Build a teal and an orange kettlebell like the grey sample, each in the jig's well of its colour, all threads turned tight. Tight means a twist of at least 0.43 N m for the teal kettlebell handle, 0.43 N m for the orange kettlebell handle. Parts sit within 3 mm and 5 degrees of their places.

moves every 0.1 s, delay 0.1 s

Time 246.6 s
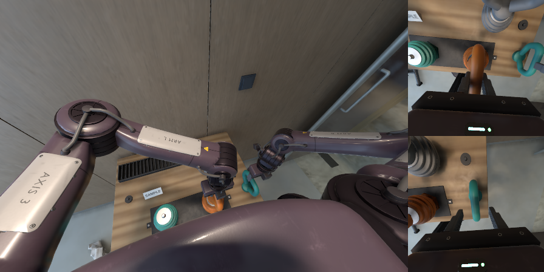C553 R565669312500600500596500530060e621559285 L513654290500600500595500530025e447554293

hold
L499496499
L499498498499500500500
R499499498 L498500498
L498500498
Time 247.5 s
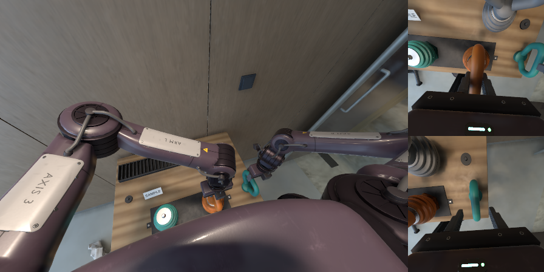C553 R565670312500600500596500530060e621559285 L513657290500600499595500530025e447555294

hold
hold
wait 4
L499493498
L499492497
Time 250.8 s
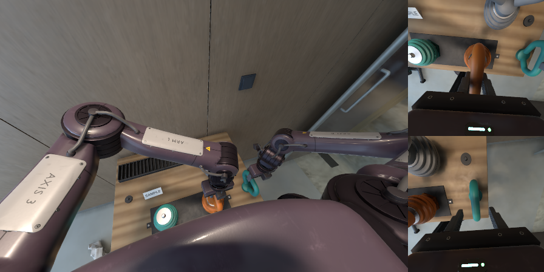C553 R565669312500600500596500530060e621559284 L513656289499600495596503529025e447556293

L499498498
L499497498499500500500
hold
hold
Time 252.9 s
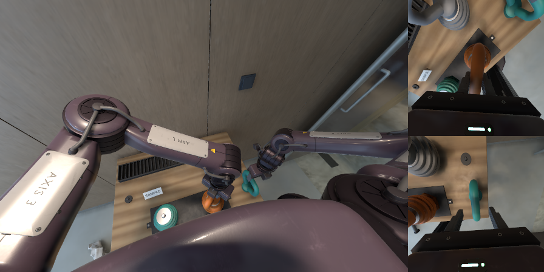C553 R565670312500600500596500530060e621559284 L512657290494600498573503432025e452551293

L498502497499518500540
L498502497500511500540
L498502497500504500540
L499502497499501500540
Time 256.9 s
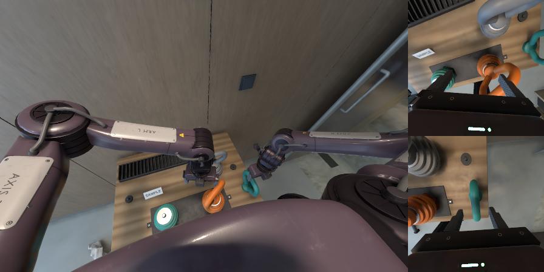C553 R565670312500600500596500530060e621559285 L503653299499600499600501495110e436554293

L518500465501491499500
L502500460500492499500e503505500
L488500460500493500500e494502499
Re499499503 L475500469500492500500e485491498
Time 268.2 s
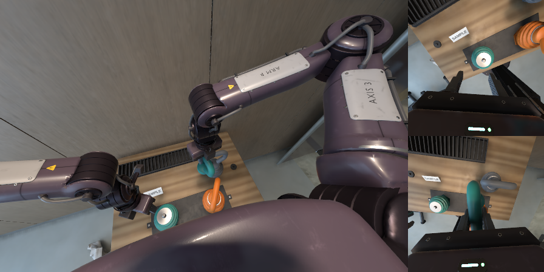C553 R495627310499600503587499549024e565529323 L441644274501600500598499479060e381541252

R457503471500497500500e447503504 L459509502e480513456
R461507468499497501500e449507500 L459510502e484520455
R464509466499497501500e452510497 L459510502e489517459
R468512464499497500500e452514494 L459508501
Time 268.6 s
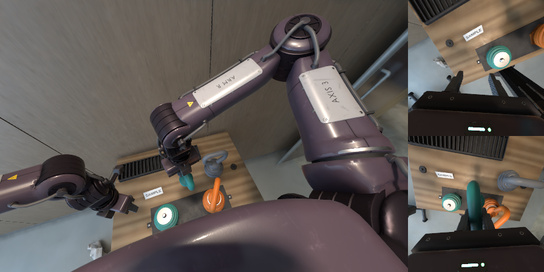C553 R479631299499600502585499553024e542532324 L425648275501600500598499479060e374548232

R470514462499497500500e453514491 L460507501
R473517462499497500500e456514488 L460506501e498509473
R475519463499498500500e457519485 L459505501e500510475
R476523467499498500500e461523484 L460505499
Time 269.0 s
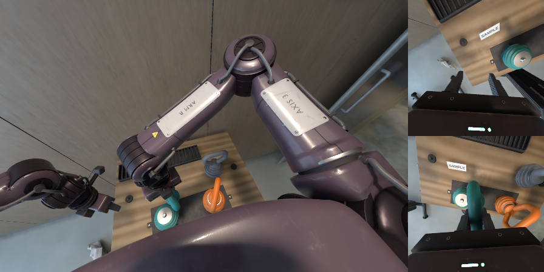C553 R465643281500600501583499556024e521540319 L404652277501600500598499479060e373552218

R477525470e467526484 L463504499500500501500
R483523478500499500500e474521485 L470502500
R489517487 L479500499
R496507495 L490499499
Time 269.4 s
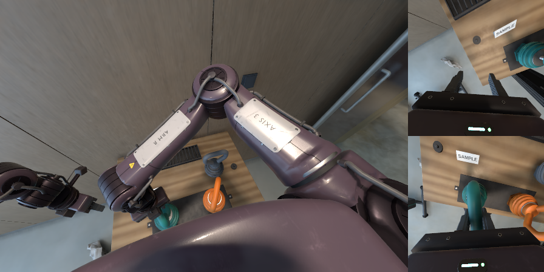C553 R458653273501600500582499557024e510549313 L392653277501600500598499479060e374553213

hold
R503495500
L502499499
hold
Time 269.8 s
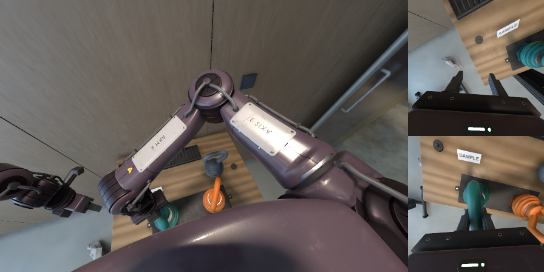C553 R457654273500600500582500557024e508550312 L391653277500600500598500479060e373553212

hold
hold
hold
R504495500 L504498500
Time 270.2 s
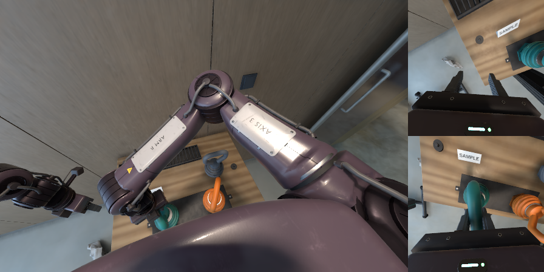C553 R457654273500600500582499557024e509550312 L391653277500600500598500479060e373553212

L505498500
R503496500
hold
hold
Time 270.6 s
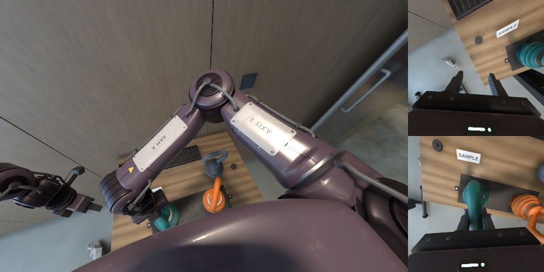C553 R458654273500600500582500557024e509550313 L392653277500600500598500479060e373553212

hold
R502495498499500500500
R502496498498500499500
R502498499
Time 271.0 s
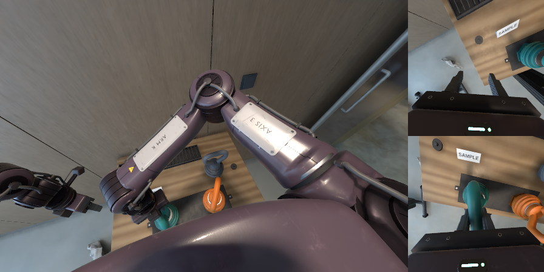C553 R458654273501600499582500557024e509550313 L392653277500600500598500479060e373553212

R501499499
R501499499
R501499499
R502499499
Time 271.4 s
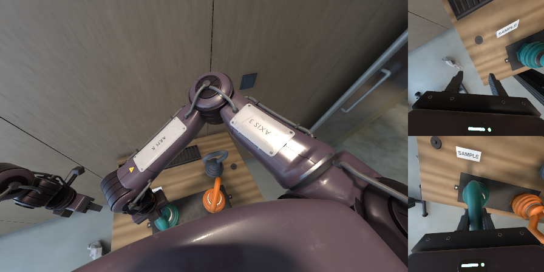C553 R458656273502600498582500557024e509551313 L392653277500600500598500479060e373553212

R502499499e501507502
hold
hold
hold
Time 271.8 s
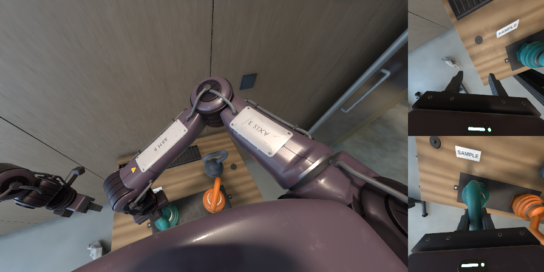C553 R458657273501600499582500557025e509554313 L392653277500600500598500479060e373553213

hold
hold
hold
R500495499500522500500
R500495499501544500500
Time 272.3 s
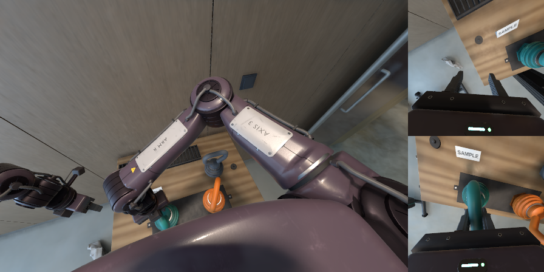C553 R458657273501600499589500546025e510555313 L392653277500600500598500479060e373553213

R500495499501551499500
R501495499501551499500
R500496499501551499500
R500500499500548499540e499502499
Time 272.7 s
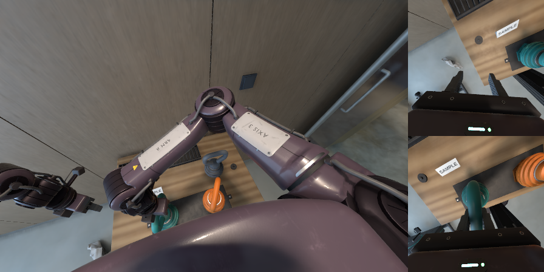C553 R458657273501600499595498470025e512563314 L392653277500600500598500479060e373553212

R500500499500530500540
R500500499500510500540
R500500499500501499540
R502500500500500499540
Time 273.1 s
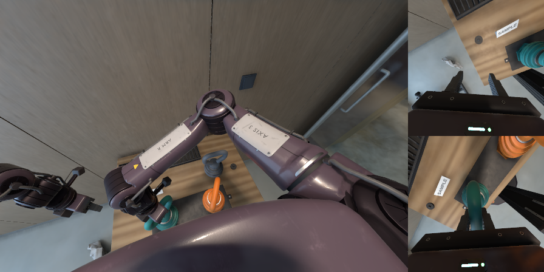C553 R457657273501600498584498445036e511562314 L391653277500600500598500479060e372553213

R503500500500500500540
R503499499500499500540
R503499499501499500540
R502499499501500500528
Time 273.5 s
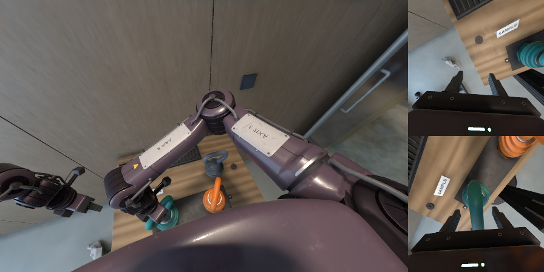C553 R457657273501600499584498446096e512562314 L392653277500600500598500479060e373553213

hold
hold
hold
R504497500
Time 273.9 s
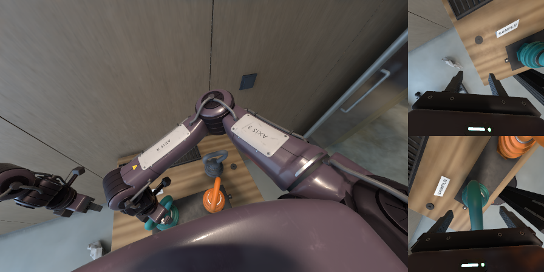C553 R457657273502600499584498446109e511562314 L392653277500600500598500479060e373553213

R515486504500496501500e511488509
R526476508501493502500e519470515
R533483506501492502500e520472515
R535494502500492500500
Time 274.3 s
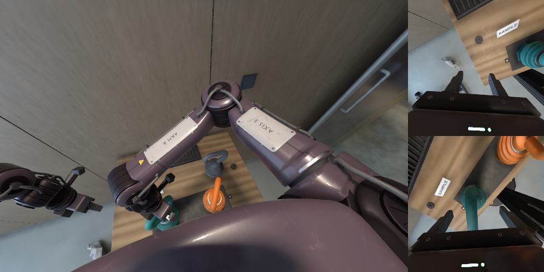C553 R465651275500600500588500452109e519553319 L392653277500600500598500479060e373553213

R534499495500492500500
R531500487500492500500
R526501475500491499500
R515500466500490499500
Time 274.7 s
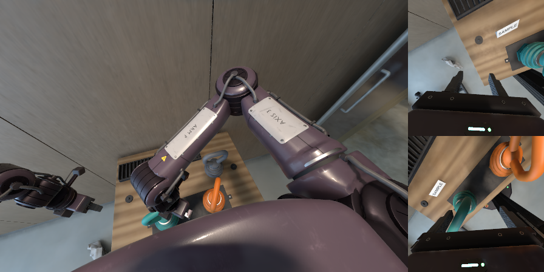C553 R478651272499600500593501463109e523553321 L392654276500600500598500479060e373553212

R497499468500491499500
R481500475500492499500
R470500488499491500500
R467500502499491500500
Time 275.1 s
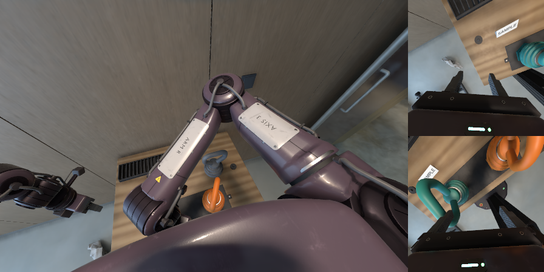C553 R474651261500600501597500476109e512555316 L391653277500600500598500479060e372553213

R470500518500492501500
R478500529500491501500e503489502
R493499536500491501500
R507499539500492500500
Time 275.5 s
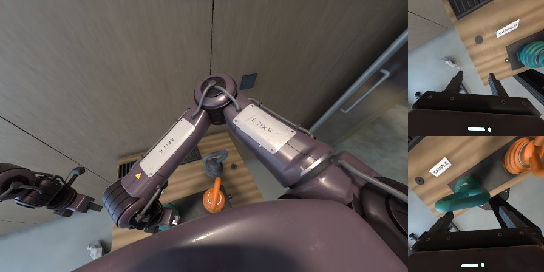C553 R463651272500600500600500491109e514551316 L392653277500600500598500479060e373553213

R521500534501493500500
R531500523500492501500
R535500508500492500500
R536499493501492499500
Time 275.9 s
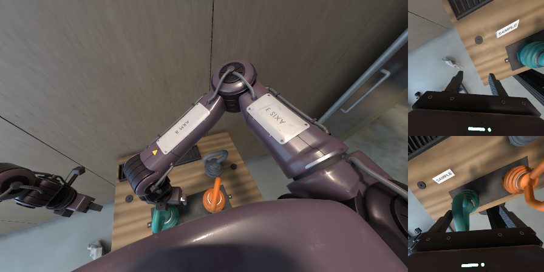C553 R472651282499600499600501502110e526548322 L392653277500600500598500479060e373553213

R527500478501492500500
R514500470500492500500
R498500468499491499500
R483500473500491499500
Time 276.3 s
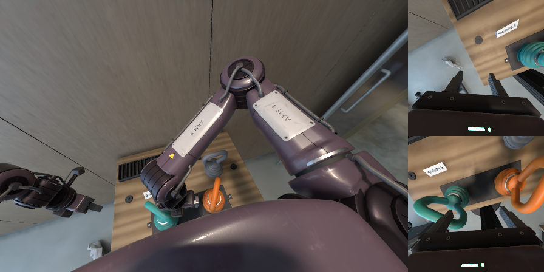C553 R479651272500600500599500516109e521549321 L391653277500600500598500479060e372553212

R472500483500491500500e474507486
R465500495499491501500
R465499511499491501500
R474499526500491500500
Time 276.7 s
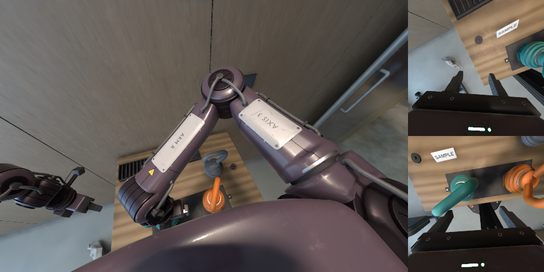C553 R466652270500600500596500529109e513550316 L392653277500600500598500479060e373553213

R488500535500492501500
R501500540500493501500
R516500536501493501500
R526500527501493501500
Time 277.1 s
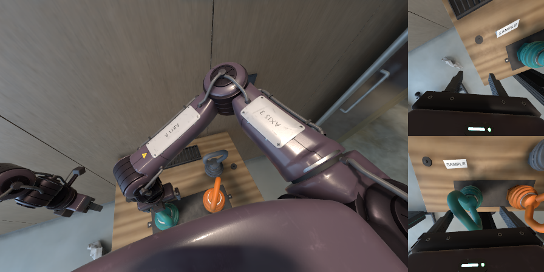C553 R465652285500600499591501541110e521547320 L392653277500600500598500479060e373553213

R533499511501492500500
R535499496501492499500
R527500481501492499500e503495501
R516500472500491500500
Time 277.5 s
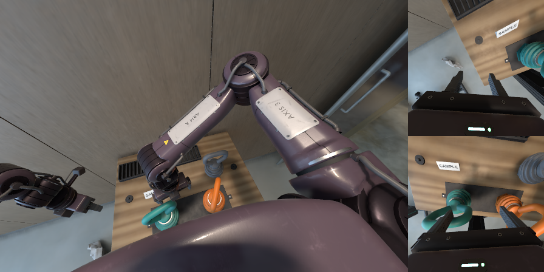C553 R476652286500600500586500550110e528544323 L392653277500600500598500479060e373553212

R500500468500491500500
R485500470500491499500
R472500479500491499500
R463500489499491500500
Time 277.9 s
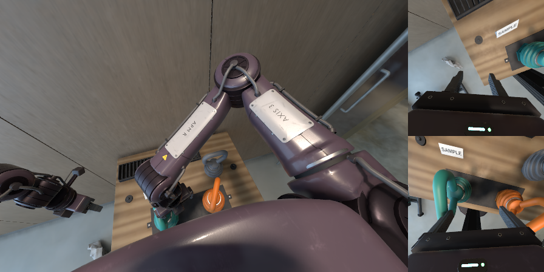C553 R473652275500600501579499561109e516546318 L391653277500600500598500479060e372553212

R464499507499491500500
R471499522499491501500
R482500534500492501500
R495500538500493501500
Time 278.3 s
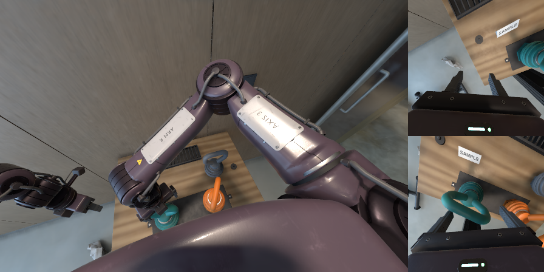C553 R459652282501600499568500573110e513545316 L392653277500600500598500479060e373553214

R510500536501493501500
R522499528501492501500e519489509
R532499514501492500500
R533499499500492500500
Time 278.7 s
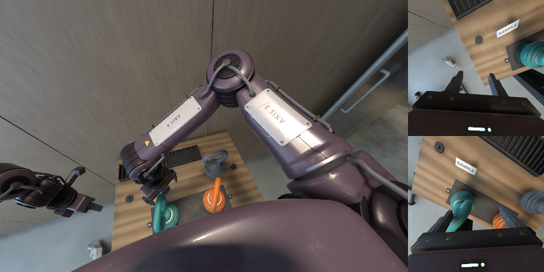C553 R466652294500600500559500581110e522541320 L392653277500600500598500479060e373553213

R528500483500492500500
R518500472500491500500
R503500467500491499500
R487500468500491499500
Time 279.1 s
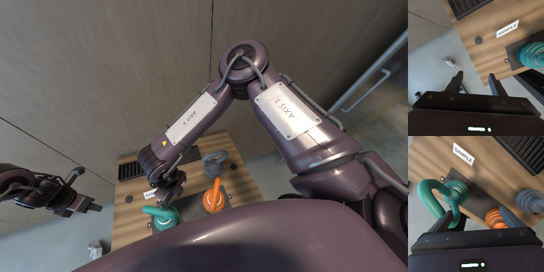C553 R473652286500600500550500587109e521540319 L391653277500600500598500479060e372553212

R473500473499491500500
R464500483499491500500
R466500499500492500500
R470500511500492501500
